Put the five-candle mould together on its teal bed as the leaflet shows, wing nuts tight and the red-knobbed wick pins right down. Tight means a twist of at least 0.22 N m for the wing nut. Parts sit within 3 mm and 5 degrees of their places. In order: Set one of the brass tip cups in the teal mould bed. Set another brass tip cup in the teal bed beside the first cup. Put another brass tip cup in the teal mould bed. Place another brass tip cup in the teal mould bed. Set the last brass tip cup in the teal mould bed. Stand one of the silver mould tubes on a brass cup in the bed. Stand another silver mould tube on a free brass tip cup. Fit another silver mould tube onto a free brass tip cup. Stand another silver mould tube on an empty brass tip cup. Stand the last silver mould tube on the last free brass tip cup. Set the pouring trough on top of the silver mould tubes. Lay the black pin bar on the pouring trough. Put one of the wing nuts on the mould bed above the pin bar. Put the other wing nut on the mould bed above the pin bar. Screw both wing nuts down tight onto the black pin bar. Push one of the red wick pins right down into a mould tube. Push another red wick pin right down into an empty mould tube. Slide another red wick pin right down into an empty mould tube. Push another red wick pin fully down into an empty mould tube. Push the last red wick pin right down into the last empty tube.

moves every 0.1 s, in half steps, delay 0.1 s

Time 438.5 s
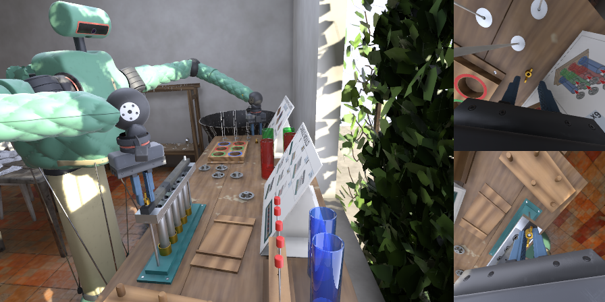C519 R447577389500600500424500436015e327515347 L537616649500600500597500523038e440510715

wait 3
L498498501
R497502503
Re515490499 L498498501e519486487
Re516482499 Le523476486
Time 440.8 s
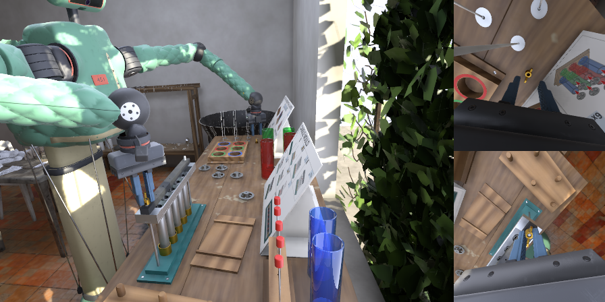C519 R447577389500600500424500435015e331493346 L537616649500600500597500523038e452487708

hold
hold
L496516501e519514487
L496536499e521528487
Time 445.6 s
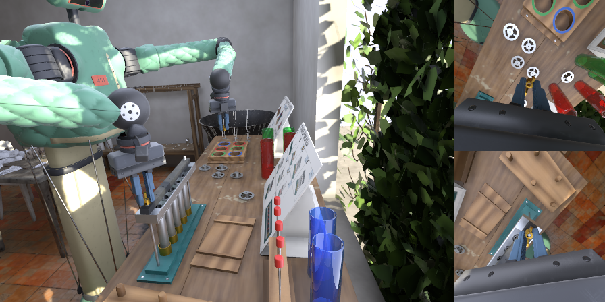C519 R447577389500600500424500435015e330494346 L490575537500600500597500523016e493485658

L456480401e542496387
L456480401e537498384
L457476403e531496386
L457478403e526496384
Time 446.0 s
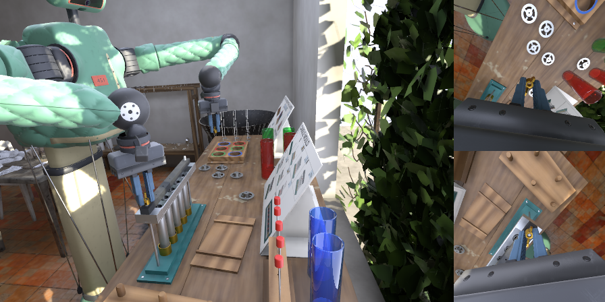C519 R447577389500600500424500435015e330494346 L481571515500600500597500523016e502483635

L456478401e521498379
L457480405e514500385
L457478403e509500383
L456478401e504496380
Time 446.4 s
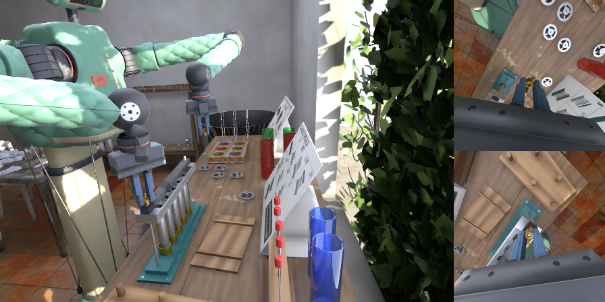C519 R447577389500600500424500435015e330494346 L473567496500600500597500523016e506481611

L457480405e499500384
L457482405
L462484413
L469498434
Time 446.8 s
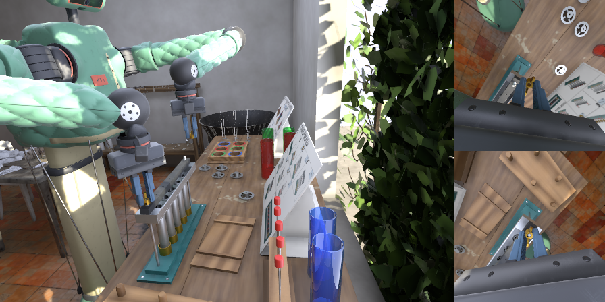C519 R447577389500600500424500435015e331493346 L463563472500600500597500523016e506480587

L478506455
L489510480
L496508495
L499504503500500500500
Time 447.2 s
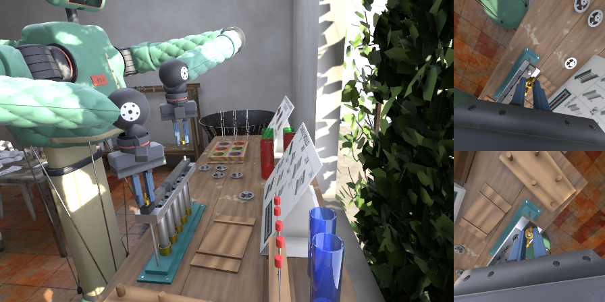C519 R447577389500600500424500435015e331493346 L459564461500600500597500523016e505481575

hold
hold
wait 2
L497498505
hold
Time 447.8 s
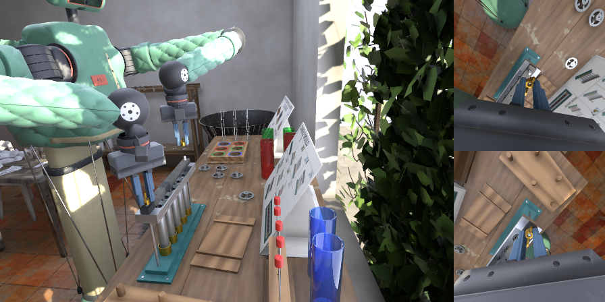C519 R447577389500600500424500435015e331493346 L459565460500600500597500523016e505482575

hold
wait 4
L499510504
L501524504
L501530502
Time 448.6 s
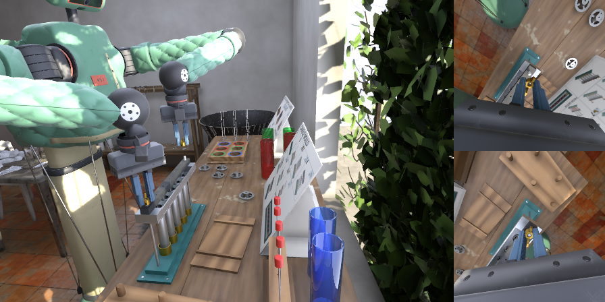C519 R447577389500600500424500435015e331493346 L459566461500600500597500523016e505483575

L499528503
L497524503
L497520503
L498516501
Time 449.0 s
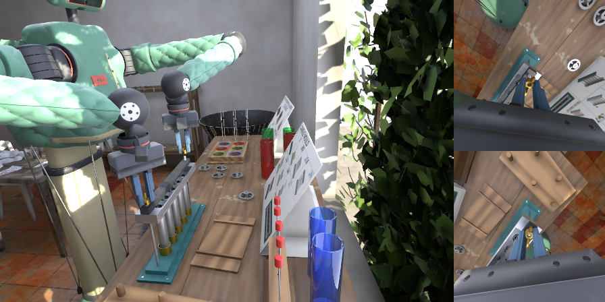C519 R447577389500600500424500435015e331493346 L459572461500600500597500523016e505487575

L499512503
hold
hold
L499500503
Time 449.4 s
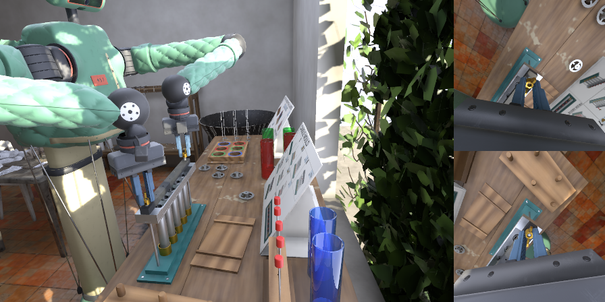C519 R447577389500600500424500435015e331493346 L459575461500600500597500523015e505488574

hold
hold
L499504503
L499510503
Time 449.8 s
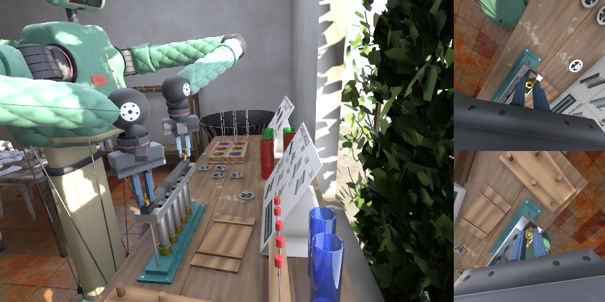C519 R447577389500600500424500435015e331493346 L459576461500600500597500523015e505489574

L499508503e499506492
hold
hold
hold
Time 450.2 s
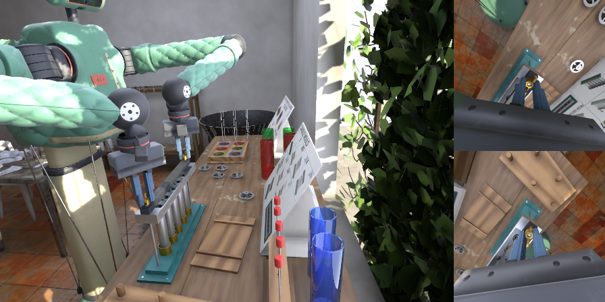C519 R447577389500600500424500435015e331493346 L459577461500600500597500523015e505489574

R497500503500536500500 L501500502499528498500
R497500503500570500500 L501500502499556498500
R497500503500582500500 L501500502500566500500
R497500503500586500500e515498501 L501500502500568500500
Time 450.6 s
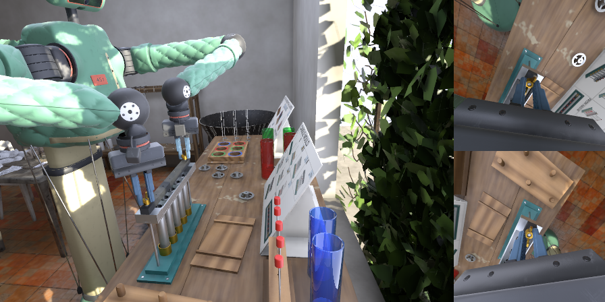C519 R447577389500600500410500456015e331493346 L459577461500600500600500504015e505489574

R497500503500586500500 L501500502499570498500
R497500503500586500500 L501500502497570499500
R497500503502586499500 L501500502498568501500e497500491
R497500503502580499535e511496501 L501500502500564500535
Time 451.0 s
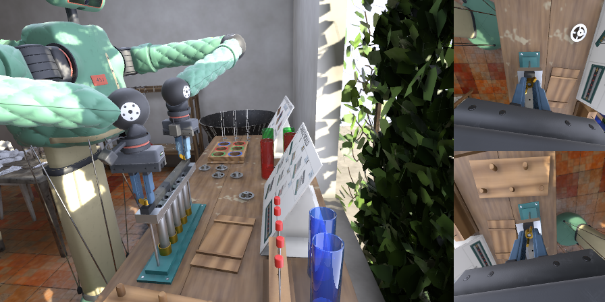C519 R447577389500600500401500517015e331493346 L459577461500600500589500455015e505489574

R497500503501552502500 L501500502499542498500e499504492
hold
R497500505500504500500
hold
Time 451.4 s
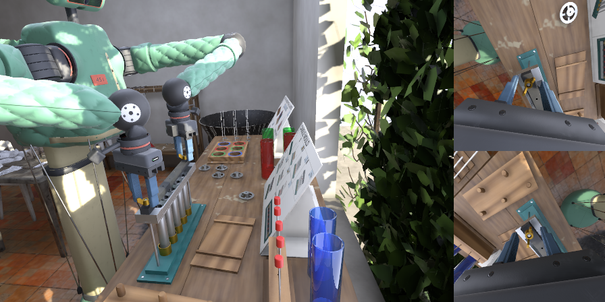C519 R447578389500600500415500552050e331493346 L459578461500600500572500430050e505488573

R497494503 L497494503
hold
L499496503500502500500
L499498503
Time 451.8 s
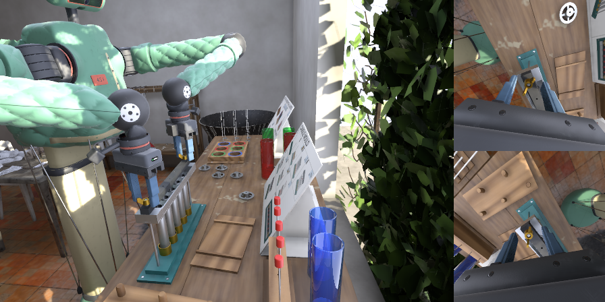C519 R447578389500600500415500553050e331493346 L459578461500600500572500430050e505487573

hold
hold
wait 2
R497496505
hold
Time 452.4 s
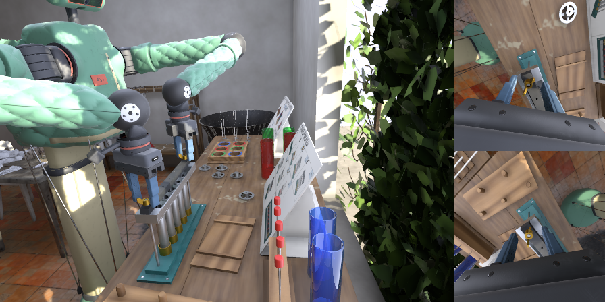C519 R447578389500600500415500553050e331493346 L459578461500600500571500430050e505488573

hold
hold
R490486508 L507488496
R479480511 L516478490
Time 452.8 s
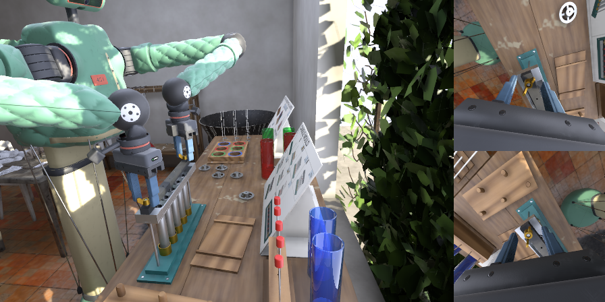C519 R447577389500600500415500553050e331493346 L459578461500600500571500430050e505488573

R468484500 L527482499
R464492487 L535492511
R461496492 L536498507
R465496508 L531498492
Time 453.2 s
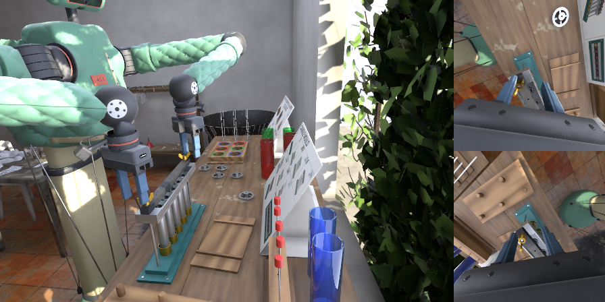C519 R441575388500600500415500553050e324494347 L465575460500600500571500430050e505486576

R475498525 L521498474
R484498539 L507498464
R502498544 L487498462
R517498543 L470498468
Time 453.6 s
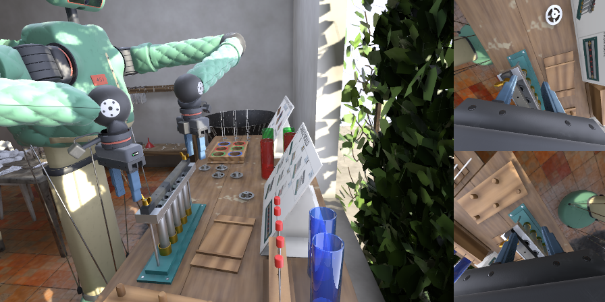C519 R436575392500600500415500553050e320495348 L469575456500600500571501430050e505487573

R530498534 L460498482
R536496520 L457498498
R533496497 L464496518
R528496482 L473496532
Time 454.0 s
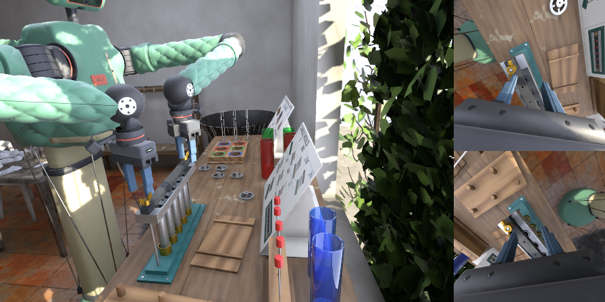C519 R442576398500600500415500553050e329494347 L462575451500600500571500430050e504488566

R513496468 L491496541
R495496461 L508498544
R479496463 L525498536e505500528
R466496469e468506505 L539498527
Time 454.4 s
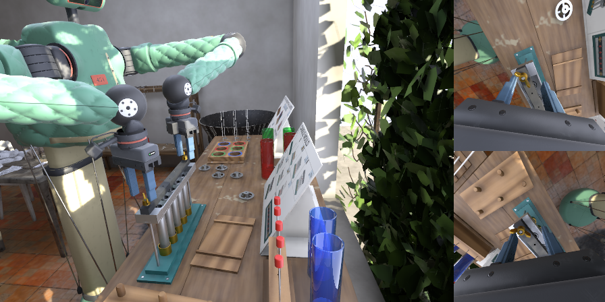C519 R444576392500600501415500553050e329494347 L460575457500600500571500430050e505487572

R460498488 L539498508
R461498505 L535498490
R470500525 L521498474
R483498537 L507496464
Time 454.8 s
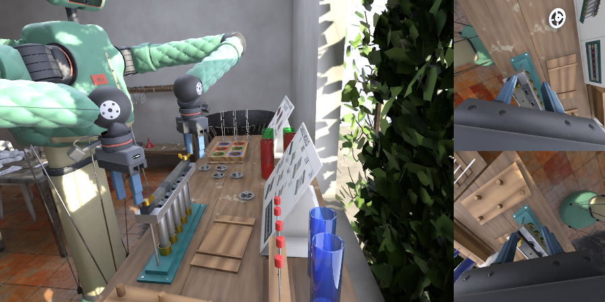C519 R437576389501600500415501553050e320495347 L469576459500600500571500430050e505487576

R502496544 L487498462
R517496545 L470498468
R530496534 L460498482
R536496520 L457498498
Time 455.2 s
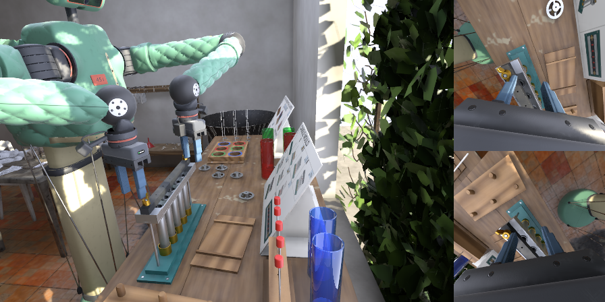C519 R438576397500600500415500553050e324495347 L466576451500600500571500430050e504487568

R533496497e546486499 L466496518
R525496481 L475496532
R512496466 L491496541
R497496461 L508498544
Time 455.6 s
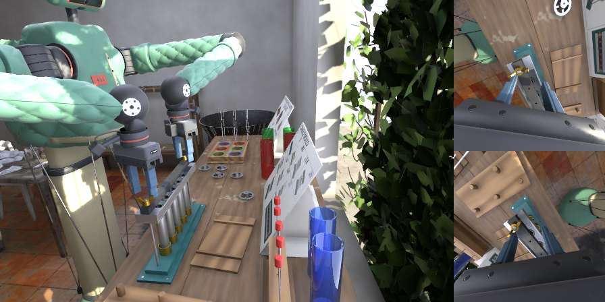C519 R445576395500600500415499553050e331493346 L460576454500600500571500430050e504487568

R479496463 L525498538
R467498471 L539498527
R459498486 L539498508
R460498501 L534498493
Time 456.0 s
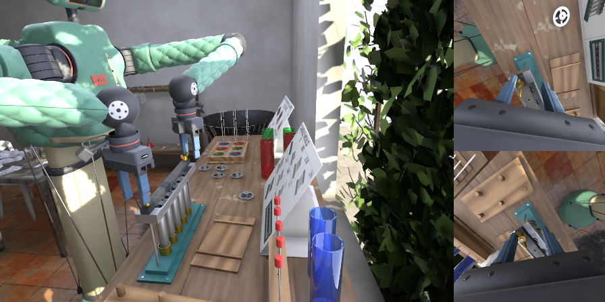C519 R441576388500600501415500553050e324494347 L465576461500600500571500430050e505487576

R475498506 L522498490
R487498506
hold
hold
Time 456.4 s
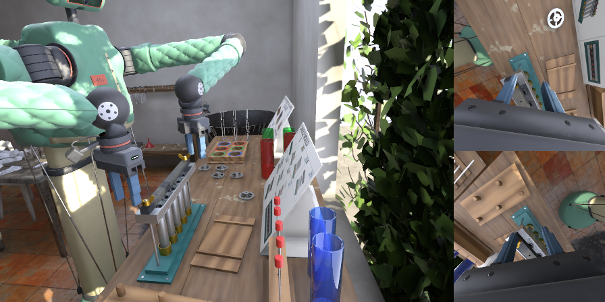C519 R436576388500600500415500553050e319496348 L469576459500600500571500430050e505488576

R494496521 L497496486
R492496539 L495496468
R502496544 L483496461
R518498540 L470498468e489504449
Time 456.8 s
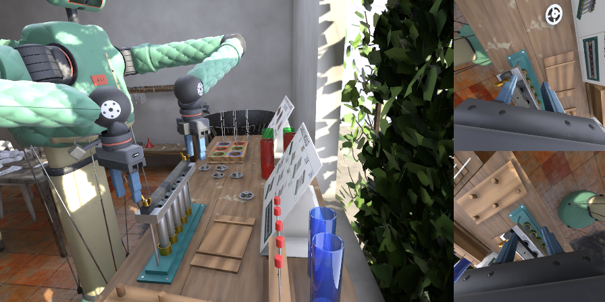C519 R436576393500600500415500553050e320496348 L469576454500600500571500430050e505488573

R530498532 L462498481
R537496517 L457498498
R535496499 L464498518
R526496483 L475498532
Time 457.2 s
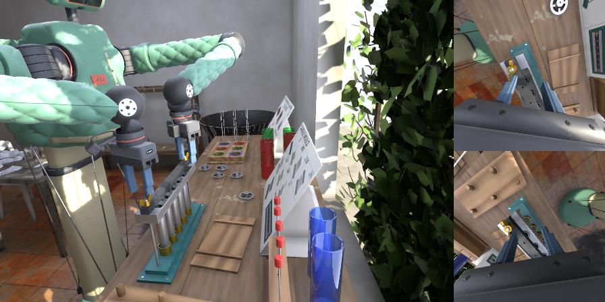C519 R442576398500600500415500553050e329494347 L462576451500600500571500430050e503487566

R513496468 L491496541
R497496459 L508496544
R478496461 L528498539
R464496470 L539498527
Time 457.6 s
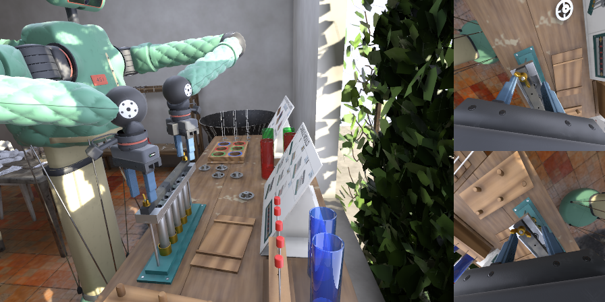C519 R444576391500600501415500553050e329494347 L461576458500600499571500430050e505487571

R460498488 L539498508
R462498506 L532498489
R470498525 L521498474
R483498537 L505496465
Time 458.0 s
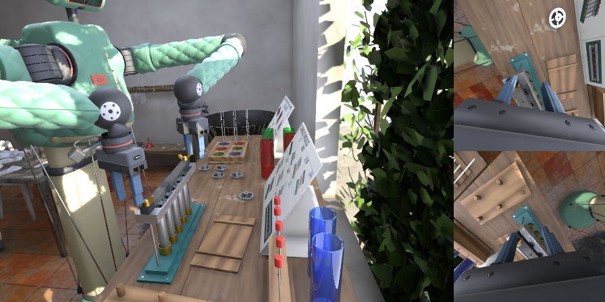C519 R437576389501600500415500553050e320496347 L469576459499600500571501430050e505488576

R501498546 L487496462
R519496544e555486494 L472498467e494510468
R530496534 L462498481e490502459
R538494519 L457498498e492500469
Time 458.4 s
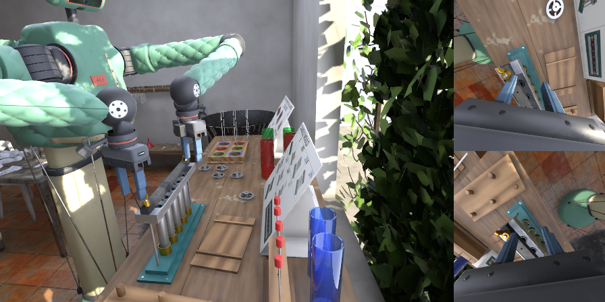C519 R438577397500600500415500553050e324495347 L466576451500600500571500430050e504488569

R533496497e548490499 L463496517e499504490
R525496481 L474498530
R512496466 L490496539
R500498462 L503500546
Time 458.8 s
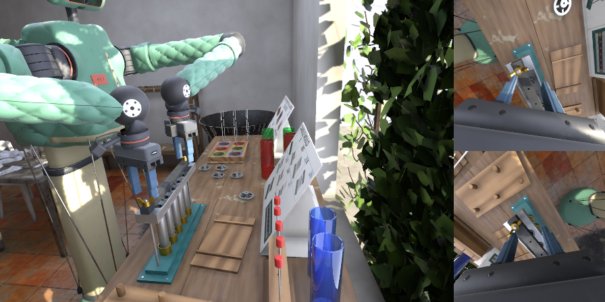C519 R445577395500600501415499553050e332493346 L460576454500600500571500430050e504487567

R504506469 L500506538
R513512481498494501500 L492514528500494500500
R512510492498464501500 L490512514500462500500
R504502499500430500500 L496504506502428499500
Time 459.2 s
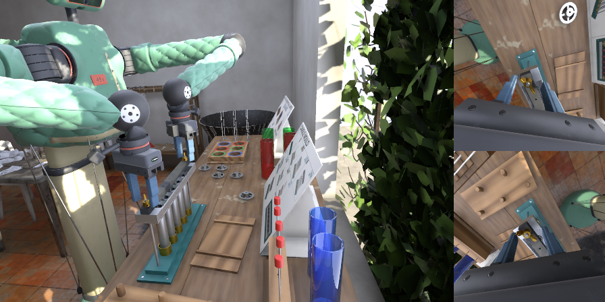C519 R447579389500600500413500549050e331493346 L459578461500600499575500433050e505488574

R498498501499412498500 L498498501502412499500e498508488
R494496502499408498500e511496501 L496496501500410500500
R495494504500410500500 L497494503500410500500
R499494504500414500500 L497496505500414500500
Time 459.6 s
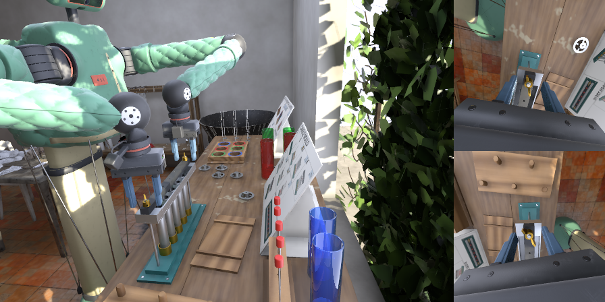C519 R447579389500600500401500487050e331494346 L459579461500600500600500491050e505489573

R499498504500448500500 L499500504500448500500
R499498504500480500500
R499496503 L500496500500496500500
hold
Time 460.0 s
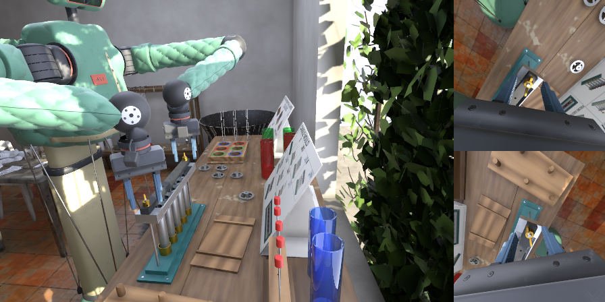C519 R447579389500600501411500455050e331493346 L459579461500600500597500523050e505490574

L497496503
hold
hold
R499498503498500501460 L499498503497502499460
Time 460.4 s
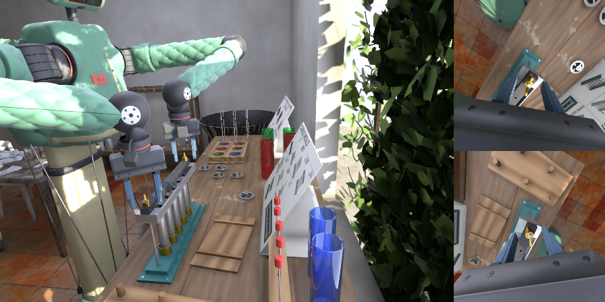C519 R447579389500600501410500456050e331493346 L459579461500600501597500524050e505490573

R499498503498500501460 L499498503497500499460
R499496503500502500462 L499498503500500500464
hold
R499496503500500500500
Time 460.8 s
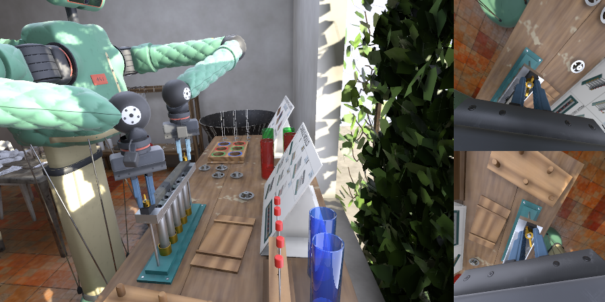C519 R447579389500600500410500456017e331493346 L459579461500600500597500523016e505490574

hold
R499496504500522500500 L501496504500522500500
R499496504500562500500 L501496504500562500500
R499496504500592500500e512496498 L501496504500592500500e497498491
R499496503500602500500 L501496504499602498500
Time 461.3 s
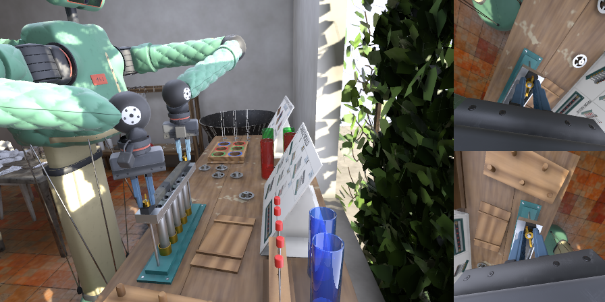C519 R447579389500600500403500475016e331494346 L459579461500600500600500504016e505490574

R497496503500602500500 L501496504499604498500
R497496503500602500500 L501496504499604498500
R497496503500600500500e511498501 L503496503499602498500
R497498503500602500500 L503498501500604500500
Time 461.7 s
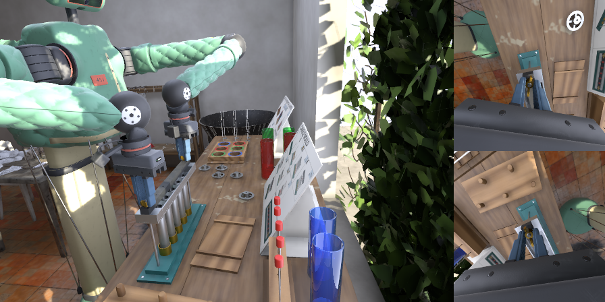C519 R447579389500600500412500547016e331494346 L459579461500600500576500435016e505489574

R495498504501580502500 L501498502500580500500e499500492
R495498504501542502500 L500498500499544498500
R493498504501512502500
hold
